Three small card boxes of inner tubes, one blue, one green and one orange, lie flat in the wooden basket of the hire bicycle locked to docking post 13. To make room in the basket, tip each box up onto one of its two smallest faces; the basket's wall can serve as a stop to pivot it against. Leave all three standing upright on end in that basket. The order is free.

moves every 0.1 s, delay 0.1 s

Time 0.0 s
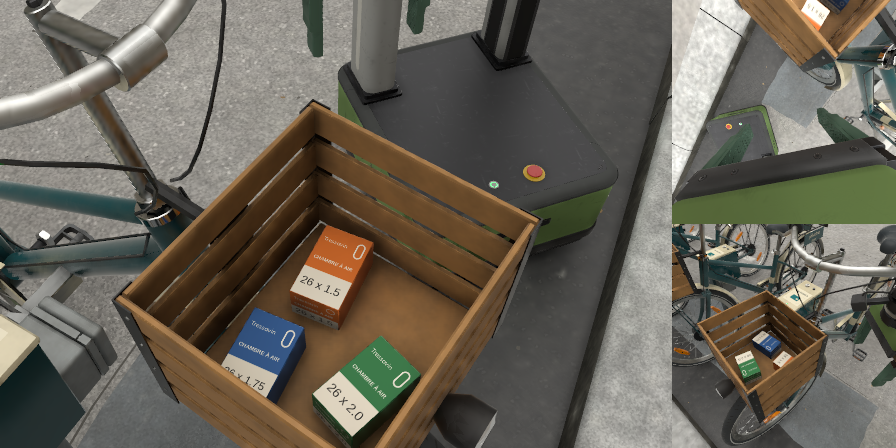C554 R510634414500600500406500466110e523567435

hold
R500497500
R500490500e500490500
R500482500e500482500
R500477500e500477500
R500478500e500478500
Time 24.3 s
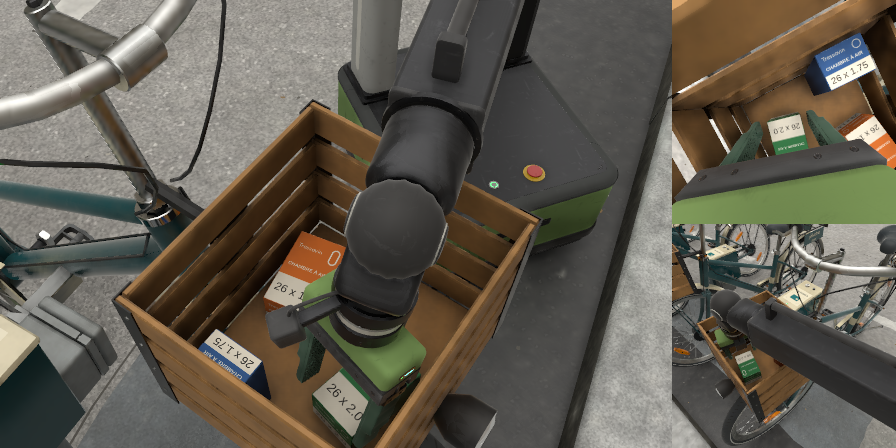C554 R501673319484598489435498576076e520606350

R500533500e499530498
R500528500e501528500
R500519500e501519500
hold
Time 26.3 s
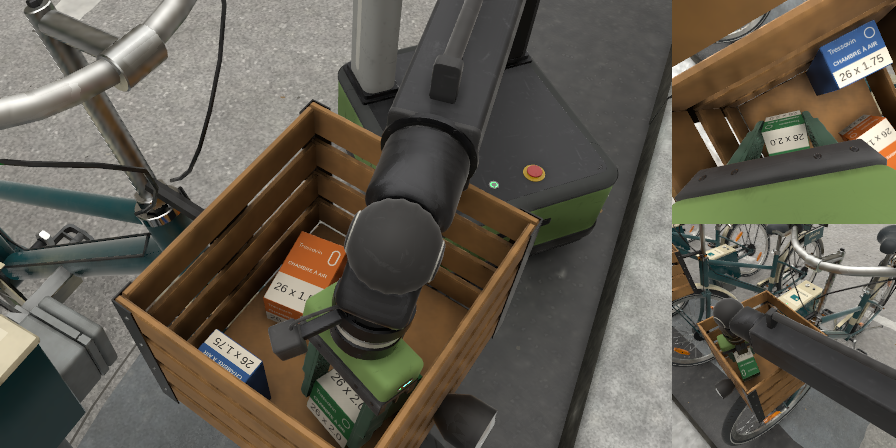C554 R501676319484598489435498576062e520612350

R500466500501500499500e500470499
R500473500e497473497
R500482500
hold
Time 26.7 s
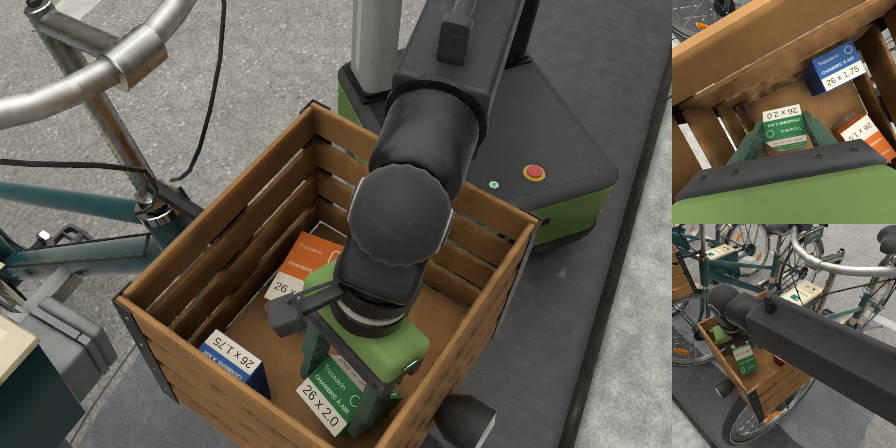C554 R501667319484598489435498576062e520602350

hold
hold
R501500501
R505501507502498499500
R511502515504496497500
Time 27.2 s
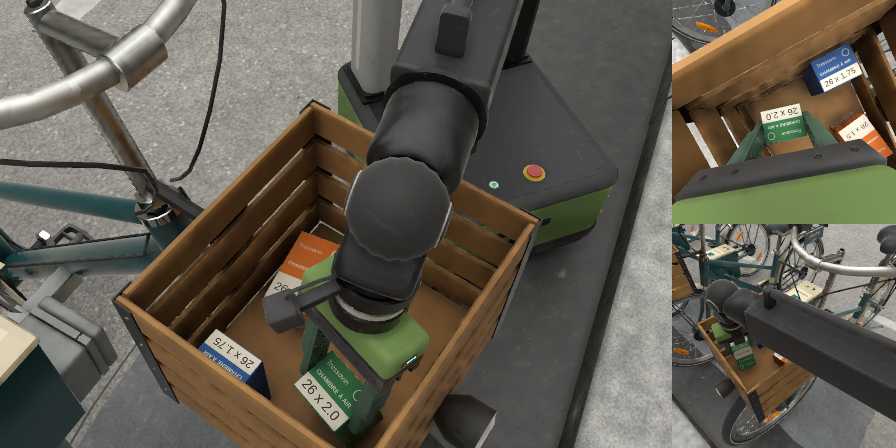C554 R501666319484598490435498576062e520600350

R518502525506493495500
R524503533508491494500
R528502539509488492500
R531502542510487491500
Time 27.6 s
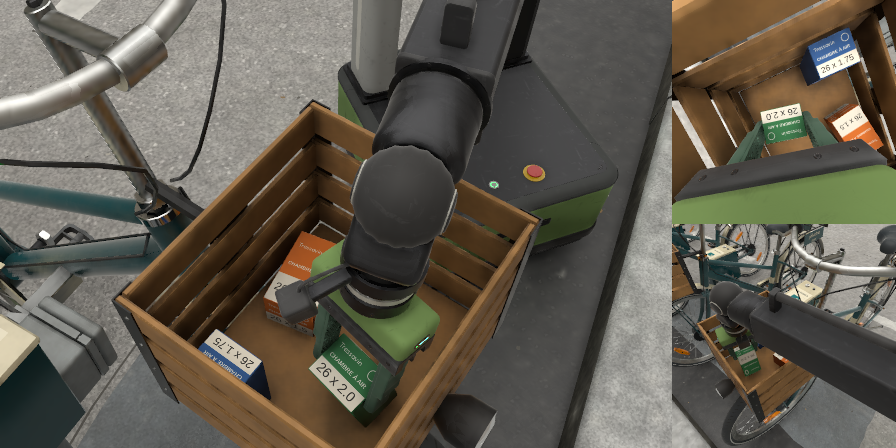C554 R506666326489599494431496572062e522600353

R532501544510487490500
R533500544511488489500
R531498542511492489500
R528497539510496490500
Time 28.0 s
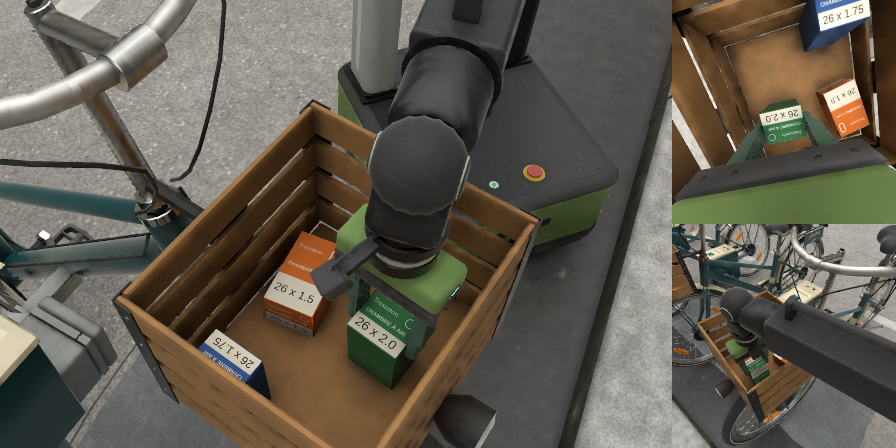C554 R516667340499600504421497561062e525600361

R523497532508499492500
R519497526
R514498519503500497500
R510499514
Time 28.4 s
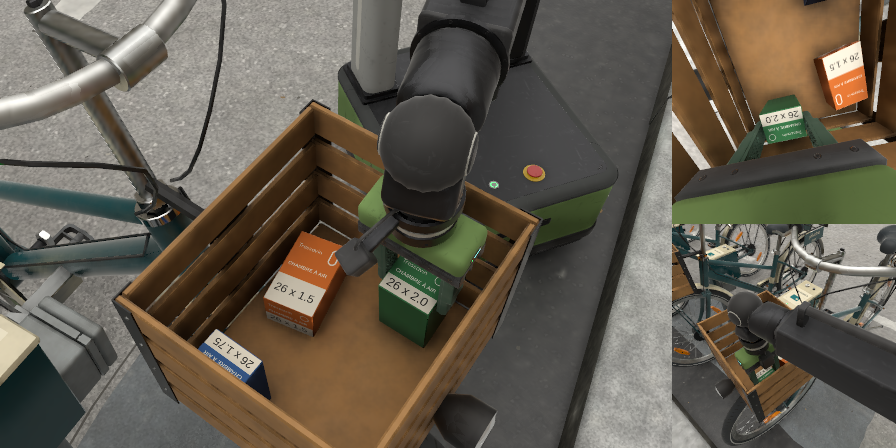C554 R524666351508599513418499558062e527600366

R506499508
R503500504
hold
hold
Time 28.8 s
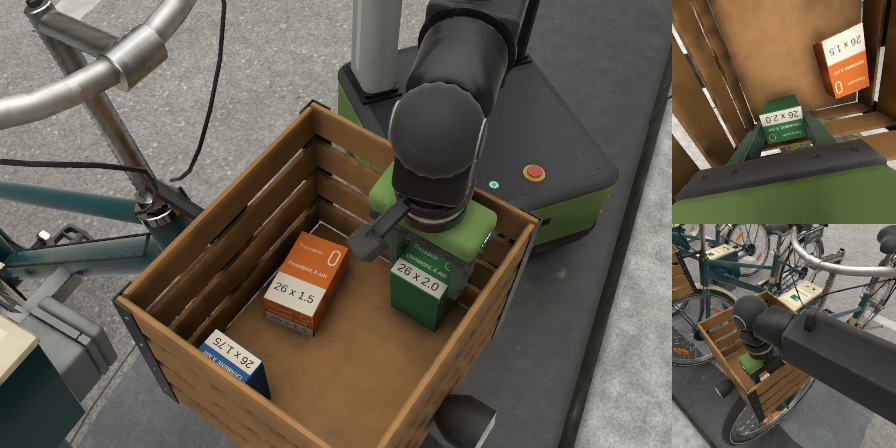C554 R526666355509598515418499558062e528600369

hold
R500501500
R500504500e499505499
R500506500e499507499
Re500506499
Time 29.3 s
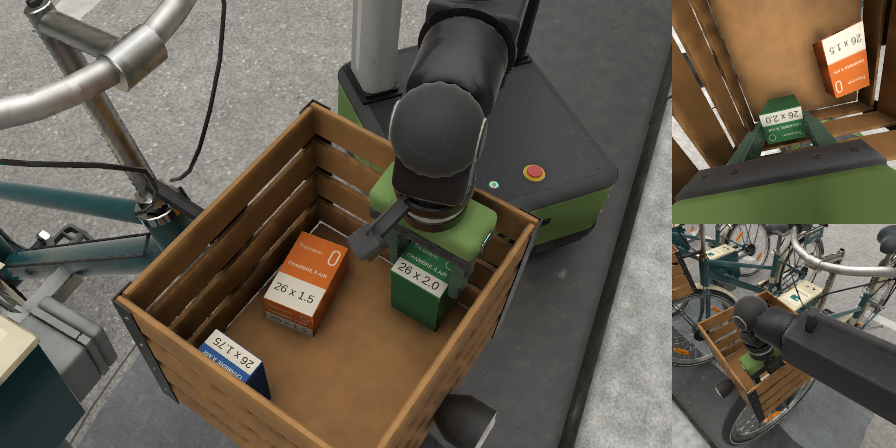C554 R527666355509598515418499558062e528600369

hold
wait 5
R500500500500500500500
R500500500500500500514
hold
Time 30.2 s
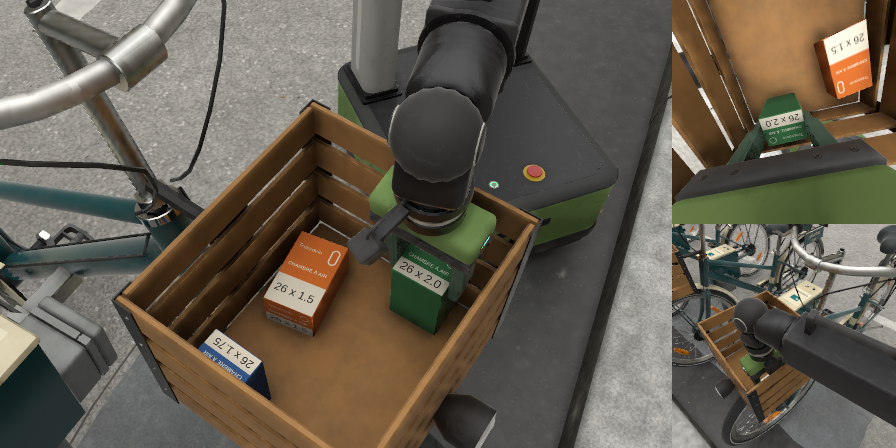C554 R527667355510598515418499558062e528601369

hold
hold
R498500498
R493500491
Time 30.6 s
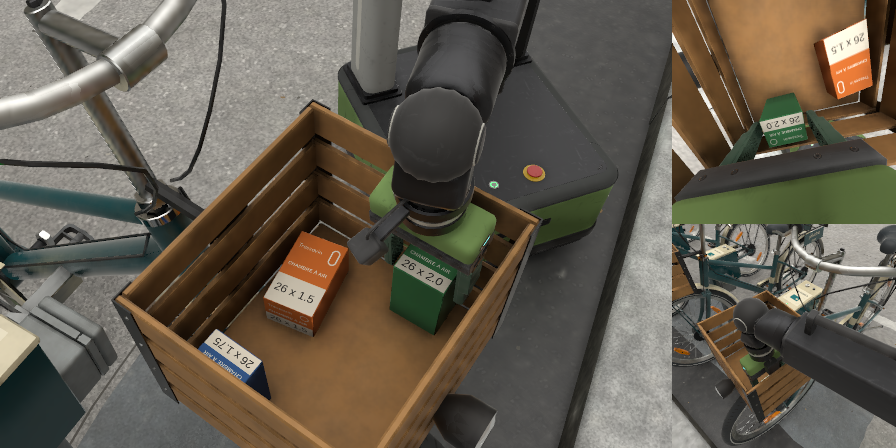C554 R527667355510598515418499558076e528601369

R486500484
R478500476501499500500
R469500472501496500500
R457499472501492500500
